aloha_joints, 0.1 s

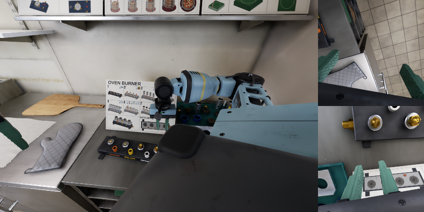R joints 79 88 -62 128 91 -89 95, 331 -403 125, -2 4 -100, 82 57 0, 28. L joints 142 16 -99 90 -57 91 -108, 431 31 340, 0 0 -100, 0 100 0, 110. Torso joints 472. Base. Head -55 36. Camera 119 -72 538, 46 -66 -59, -82 -57 0
[2.485, 0.278, -1.735, 1.572, -0.992, 1.588, -1.890, 1.00, 1.374, 1.530, -1.086, 2.228, 1.585, -1.560, 1.661, 0.26, 0.472, 0.000, 0.000, 0.000, -0.960, 0.629]

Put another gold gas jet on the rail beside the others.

[2.486, 0.277, -1.735, 1.572, -0.992, 1.589, -1.889, 1.00, 1.336, 1.685, -1.097, 2.183, 1.639, -1.502, 1.157, 0.26, 0.472, 0.000, 0.000, 0.000, -0.958, 0.629]
